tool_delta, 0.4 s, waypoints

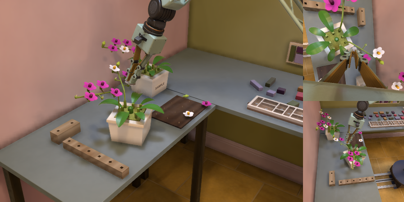R -82 686 1447, -38 92 7, -60 -30 74, 11. Camera 921, 0 49 87, 100 -1 0

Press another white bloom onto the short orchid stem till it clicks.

R497502521504499502489
